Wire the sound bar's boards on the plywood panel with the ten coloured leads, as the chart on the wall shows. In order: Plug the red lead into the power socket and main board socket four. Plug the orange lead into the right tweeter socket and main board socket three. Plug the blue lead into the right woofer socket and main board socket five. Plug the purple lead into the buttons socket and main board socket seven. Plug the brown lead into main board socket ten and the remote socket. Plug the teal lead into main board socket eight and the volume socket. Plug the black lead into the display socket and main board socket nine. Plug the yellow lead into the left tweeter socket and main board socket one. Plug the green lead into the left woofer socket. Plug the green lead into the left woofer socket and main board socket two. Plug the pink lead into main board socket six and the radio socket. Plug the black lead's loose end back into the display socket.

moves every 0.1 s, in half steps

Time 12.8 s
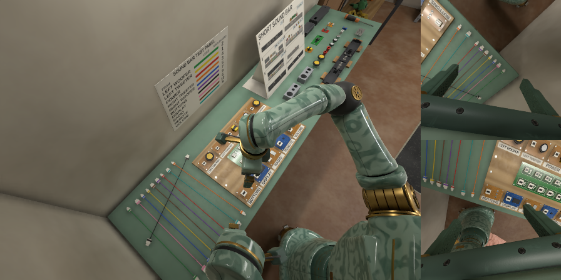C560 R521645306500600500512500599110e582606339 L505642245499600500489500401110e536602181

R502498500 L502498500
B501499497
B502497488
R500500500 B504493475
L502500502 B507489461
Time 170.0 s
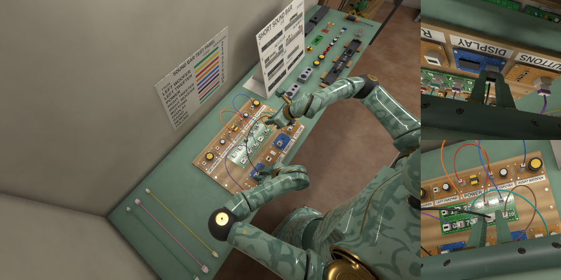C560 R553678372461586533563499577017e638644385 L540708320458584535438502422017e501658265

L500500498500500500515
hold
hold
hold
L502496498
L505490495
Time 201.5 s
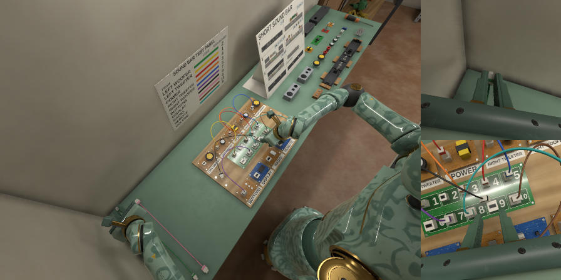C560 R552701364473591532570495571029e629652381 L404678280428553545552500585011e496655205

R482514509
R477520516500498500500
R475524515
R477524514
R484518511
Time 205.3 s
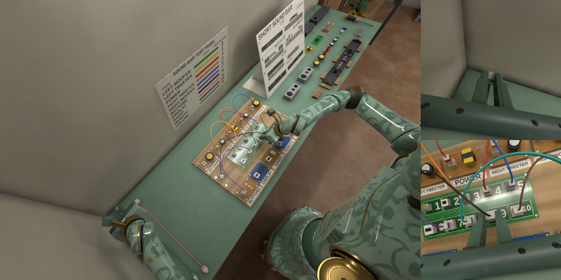C560 R550703368462588530564501577017e635658383 L404678280428553545552500585011e496655205

R502514498504500501500
R502516498504498501500
R500516500
R500518500
R500522502
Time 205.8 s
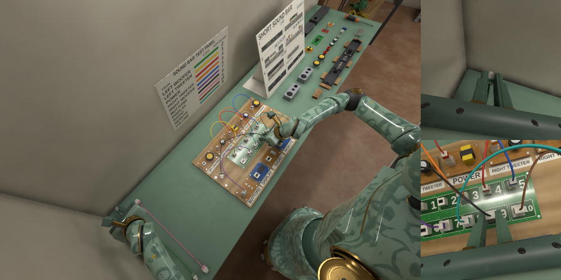C560 R550706367461586532563500577017e636660382 L404678280428552545552500585011e496655205

R500528502
hold
R500518502
R500508500
R502502500
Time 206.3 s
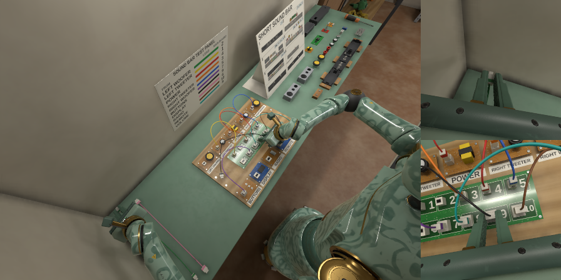C560 R550708367460586532563500577017e636661382 L404678280428553545552500585011e496655205

R502500498
hold
hold
R502500498500500500515
hold
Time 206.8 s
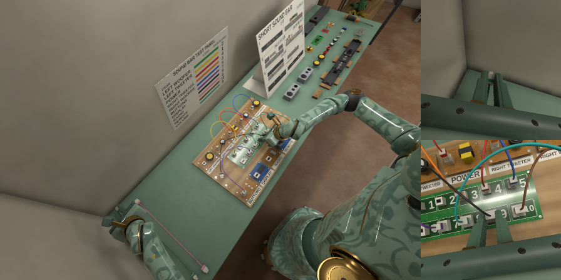C560 R550708367461586532563500577028e636661382 L404678280428553545552500585011e496655205

R500500500
R500498500
R502492498 L502490498
R507484493 L507472495
R517468487 L514438491
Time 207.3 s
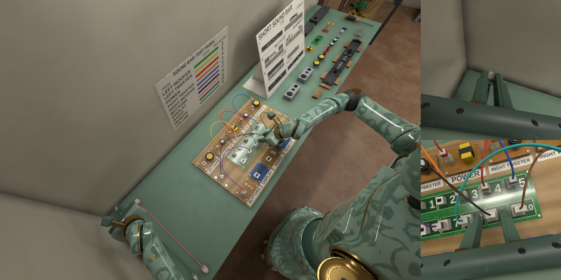C560 R550707367461586532563500577032e636660383 L404676280428553545553500585011e496655205

R526448481 L519404485500502500500
R534432474 L524380482
R537422468 L526368483500502498500
R534412474 L526368481500504498500
R522400482 L526370481500506500500
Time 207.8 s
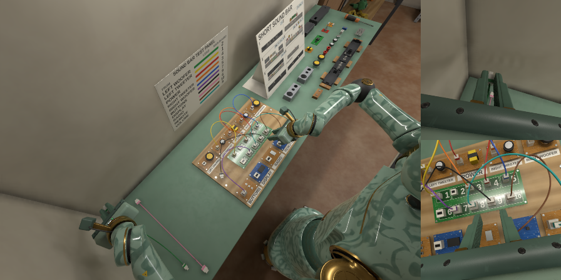C560 R558689361460586532563500577032e639648385 L410646275429553546554500584011e496647203

R513390488 L526382481
R505386495e497422493 L524406480500504500500
R495392495e490430488 L522436482
R480406490e475438481 L520462481
R457426481500500498512 L520478483
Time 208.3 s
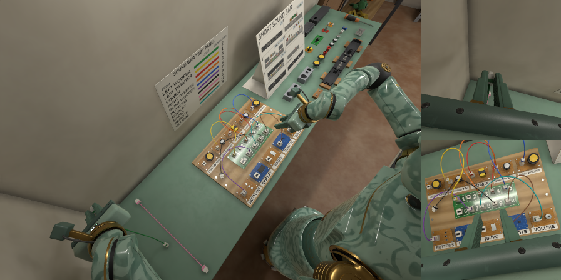C560 R558662359461586532564500577032e637629383 L416625270430553548557500582011e495641204

R434446475 L520482483
R417460467500498500500 L519482485500502500500
R409468464 L520484483
R413472465 L520480483
R422474470e434496452 L519474485
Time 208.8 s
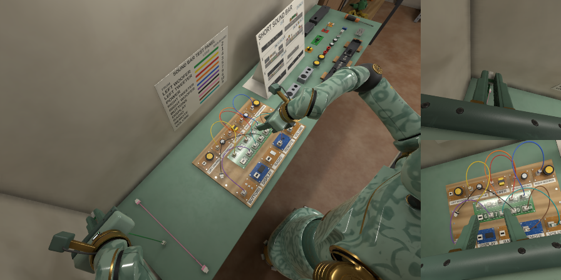C560 R537651351462587531563500578044e617620371 L421620266430553549557500582011e497640201

R443482479 L520458492500502500500
R468490488 L520436502500504500500e490472529
R489494496 L528410522500504500500e488458549
R498498500 L541392541500504500500
L548386554500504500500
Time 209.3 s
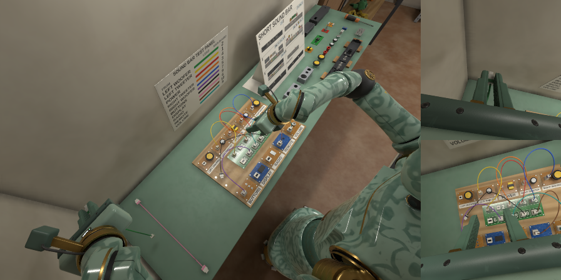C560 R529648348461586532563500578044e610620365 L428602269432553551560499580011e495631210

L552386559500504500500
L555394562500504502500
L564406570
L576432582500502502500
L589462599
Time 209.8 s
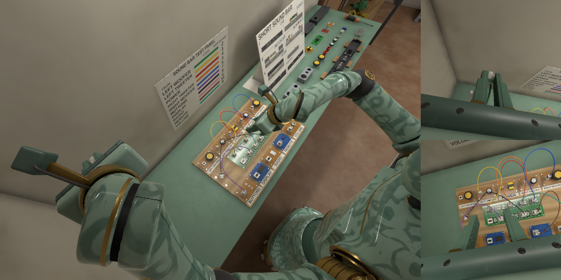C560 R529648348461586532563500578044e610620365 L444577287434553553562500578011e498613230

L596484611
L604494616e520472555
L606496617
L606496615
L604496614
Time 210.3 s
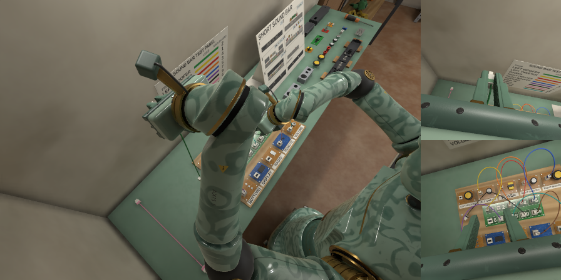C560 R529648348461586532563500578044e610620365 L470574317434553553562500578011e504605247

L602496614
L595496606
L584494590
L571496575
L559494563
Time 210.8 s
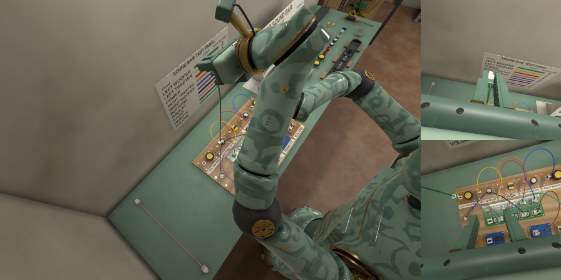C560 R529648348461586532563500578044e610620365 L493574343434553553563500578011e518598267

L554494557
L550494555
L542496545
L531496530
L517496516
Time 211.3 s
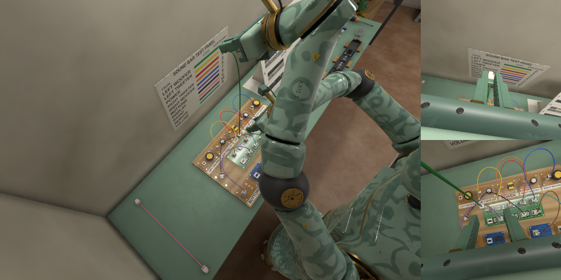C560 R529648348461586532563500578044e610620365 L505573356434553553563500578011e531595277

L507498505
hold
hold
hold
hold
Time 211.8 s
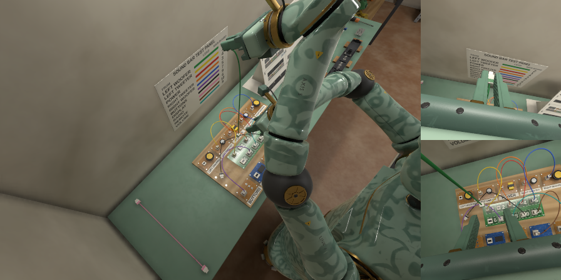C560 R529648348461586532563500578044e610620365 L505573357434553553563500578011e532595278

L502498498
L504498499
hold
hold
hold
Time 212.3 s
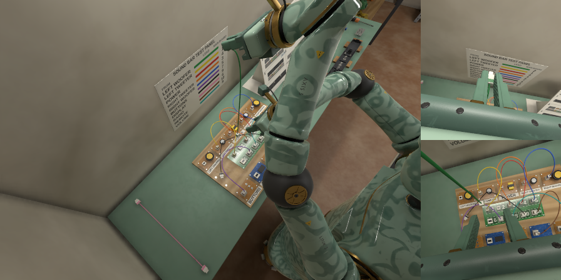C560 R529648348461586532563500578044e610620365 L506573357434553553563500578011e532595278

hold
hold
hold
hold
hold
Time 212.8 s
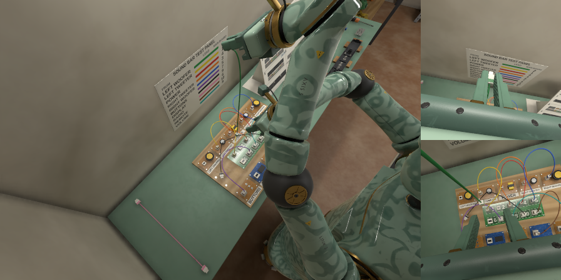C560 R529648348461586532563500578044e610620365 L506573357434553553563500578011e532595278

hold
hold
R494510497
R486526497
R474546497
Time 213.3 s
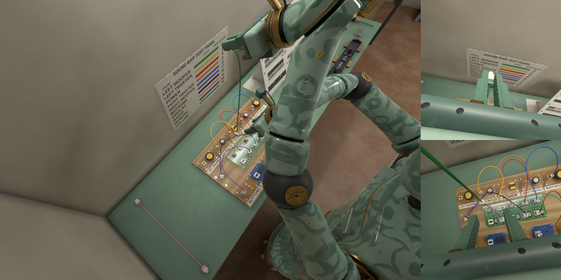C560 R527652348461586532563500578044e609622365 L506573357434553553563500578011e532595278

R464560495
R459562500500498502500
R462556509
R469542514
R477526514
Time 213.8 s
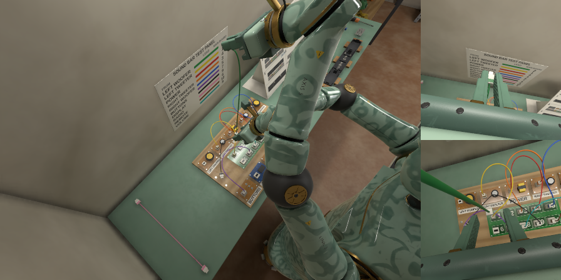C560 R517666349460586531563500578044e603632362 L506573357434553553563500578011e532595278

R486512509
R495502505
hold
R500498500
R500500500502500500460
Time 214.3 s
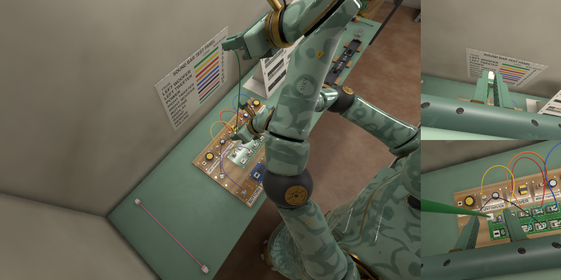C560 R516667351460586531562500578043e602634362 L506573357434553553563500578011e532595278

R500500500502500500460
R502498498500500500471
R502498498
hold
hold
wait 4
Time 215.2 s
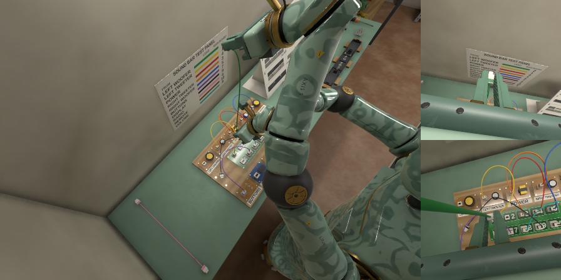C560 R516667351460586532562500578011e602634362 L506573357434553553563500578011e532595278

L494514499508494491500
L484534499516488483500
R502500500 L465564499527478469500
R506504503 L453588499537470454500
R509506508 L447606500545464446500e420558470
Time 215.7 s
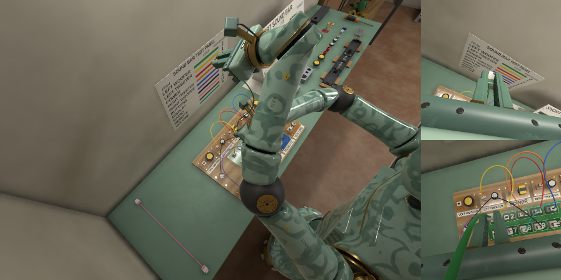C560 R517668351460586532562500578011e603634363 L498588358439557555544467584011e521603275

R512506511 L443614499548460442500e421568464
R514506511 L443616499548460440500
R514508511500502498500 L445612499548460440500
R514508511 L447612498548458442500
R514506511 L452610495545456446500
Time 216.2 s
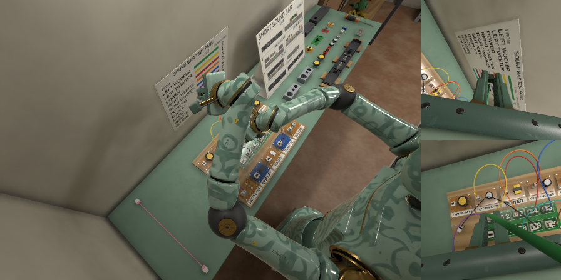C560 R520670354461586532563500578011e606636366 L483618358449561561485424563011e503623265

R516506511498500500500 L465610483541450445500
R517508509 L479610473537442444500
R515508509 L490610466531436445500
R514508511 L498612461530432443500
R514508513 L500610457528430442500
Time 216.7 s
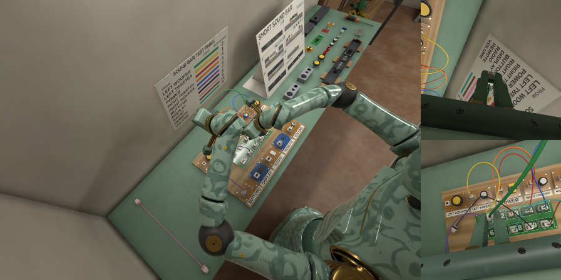C560 R524672357461587531563500578011e609637369 L479648350449567554425434512011e496639256

R516508511500500498500 L499614455528428440500
R514512511 L500612457528430440500
R513516509 L500610459527430444500e491540464
R509520506 L503604462526432450500
R506522503 L509596465521434457500
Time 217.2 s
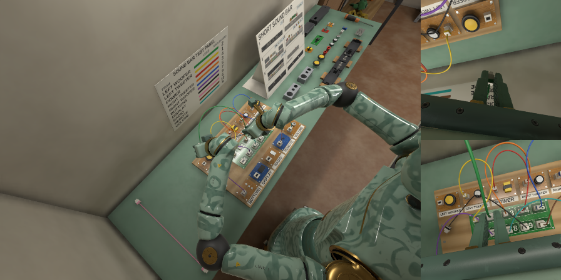C560 R527677360462587531563500578011e612640372 L479677340456579542417481448011e493651248

R502514500 L512590472515440466500
L514584478511450474500
R500500500 L513578486507466483500
L508572491504480491500
L503558496501490496500
